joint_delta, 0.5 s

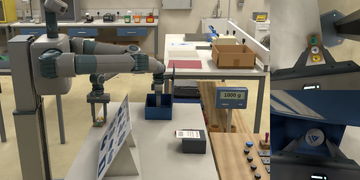R joints 90 0 -110 70 -83 71 -102, 646 81 841, 0 0 -100, -15 -99 0, 104. L joints 83 4 -114 137 67 -79 36, 282 -7 817, 0 0 -100, -98 19 0, 55. Torso joints 706. Base. Camera 379 -1802 1617, 6 94 -33, 100 -7 -2

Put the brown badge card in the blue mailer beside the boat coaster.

R595573546619544561514500 L597523631524691475595495 B500500500
